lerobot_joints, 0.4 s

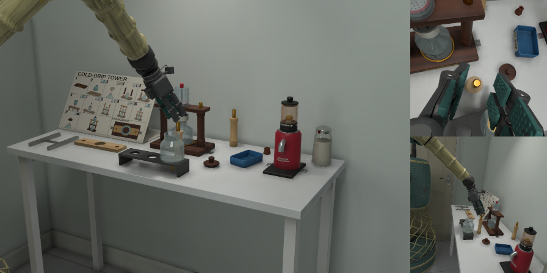R joints 139 26 31 110 92 35 69, 813 -152 180, 50 5 -86, 9 -100 0, 37. Torso joints 510. Camera 123 -1739 631, 43 85 -30, 89 -45 0
{"j1.pos": 138.7, "j2.pos": 26.1, "j3.pos": 30.8, "j4.pos": 110.3, "j5.pos": 91.9, "j6.pos": 34.7, "j7.pos": 69.1, "grip.pos": 33, "t1.pos": 509.7}

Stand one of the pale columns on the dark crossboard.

{"j1.pos": 137.3, "j2.pos": 25.5, "j3.pos": 30.6, "j4.pos": 109.3, "j5.pos": 91.1, "j6.pos": 34.1, "j7.pos": 69.6, "grip.pos": 33, "t1.pos": 509.7}
